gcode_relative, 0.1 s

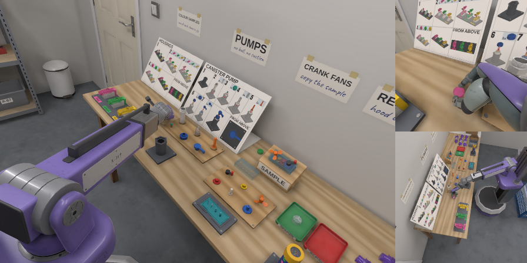R 732 229 23, 8 61 -79, 99 -13 0, 6, tips 15 28 121, 15 65 123, 7 32 74, -8 28 67, -17 30 58. Base. Camera -45 -410 745, 69 35 -63, 52 -85 10

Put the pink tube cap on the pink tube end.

G91 G1 X-3.0 Y6.4 Z12.5 A-1.2 B-0.6 C0.6 S0.0
M100 (middle) 0.1 0.1 -1.3
M100 (ring) 0.1 0.1 -1.1
